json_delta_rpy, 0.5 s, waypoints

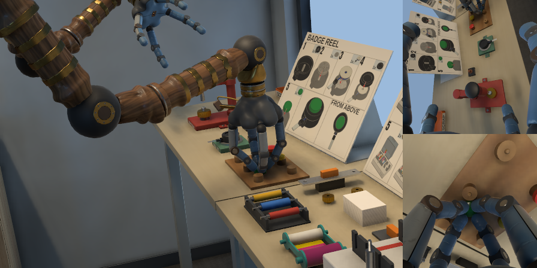R 686 -109 30, 0 0 -100, 99 -16 0, 14, tips 0 -16 176, 18 -1 177, 0 18 177, -19 0 177. L 634 401 296, 30 -78 -56, -93 -38 3, 195, tips 0 110 179, 110 0 179, 0 -110 179, -110 0 179. Camera 138 -1574 621, 26 92 -30, 95 -30 -11

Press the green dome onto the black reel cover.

{"right": {"position": {"x": 0.0, "y": 0.9, "z": 9.8}, "grip": 0.00, "thumb": {"thumb_x": 0.0, "thumb_y": 7.5, "thumb_z": -3.2}, "index": {"index_x": -13.2, "index_y": 1.0, "index_z": -6.4}, "middle": {"middle_x": 0.2, "middle_y": -12.2, "middle_z": -6.3}, "ring": {"ring_x": 13.3, "ring_y": 0.2, "ring_z": -6.5}}, "left": {"position": {"x": 0.1, "y": 0.0, "z": 0.0}, "rotation": {"roll": 0.1, "pitch": 0.0, "yaw": 0.0}}}
